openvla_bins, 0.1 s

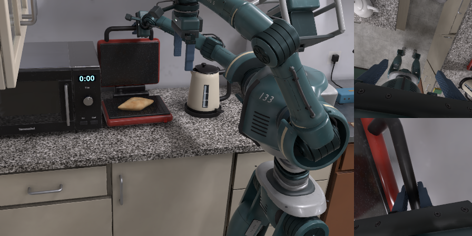R -198 -415 2076, -46 5 88, -7 -100 2, 22. L 16 -162 1212, -5 90 44, -24 -44 86, 110. Camera 915, 5 -90 -44

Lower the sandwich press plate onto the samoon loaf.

133 136 113 121 130 127 45 128 128 128 128 128 128 255
